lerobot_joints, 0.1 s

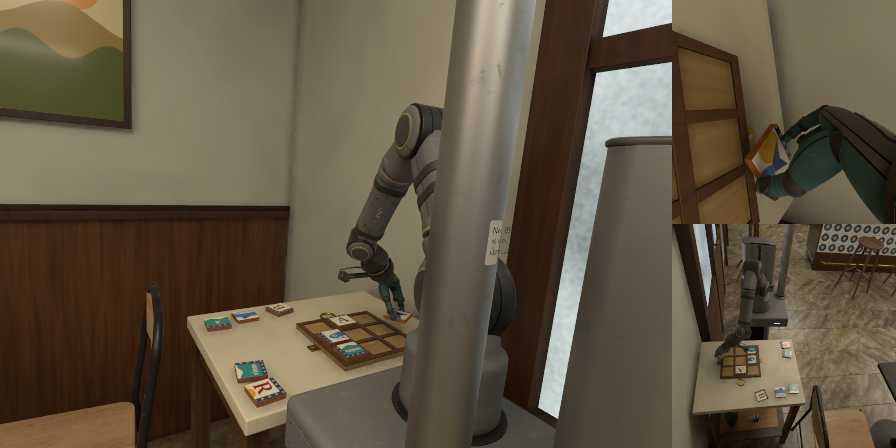R joints 21 30 6 113 111 -47 -90, 417 -220 60, -35 -20 -91, 50 -87 -1, 34, tips 13 8 105, 12 71 105, 5 38 53. Torso joints 532. Base. Camera -251 393 405, 84 -52 -15, -52 -85 8
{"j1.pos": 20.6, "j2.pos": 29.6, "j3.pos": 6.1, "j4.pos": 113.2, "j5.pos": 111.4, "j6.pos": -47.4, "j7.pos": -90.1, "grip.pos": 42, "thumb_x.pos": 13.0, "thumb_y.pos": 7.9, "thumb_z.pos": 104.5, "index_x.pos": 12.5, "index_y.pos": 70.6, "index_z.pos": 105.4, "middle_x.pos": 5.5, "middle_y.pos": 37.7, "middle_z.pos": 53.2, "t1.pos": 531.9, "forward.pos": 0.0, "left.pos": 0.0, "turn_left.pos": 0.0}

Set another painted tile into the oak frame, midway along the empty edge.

{"j1.pos": 18.8, "j2.pos": 34.2, "j3.pos": 7.5, "j4.pos": 105.3, "j5.pos": 120.1, "j6.pos": -57.4, "j7.pos": -87.5, "grip.pos": 23, "thumb_x.pos": 13.8, "thumb_y.pos": 19.5, "thumb_z.pos": 103.5, "index_x.pos": 13.9, "index_y.pos": 59.7, "index_z.pos": 104.6, "middle_x.pos": 5.5, "middle_y.pos": 37.7, "middle_z.pos": 53.1, "t1.pos": 531.9, "forward.pos": -0.1, "left.pos": -0.1, "turn_left.pos": 0.0}
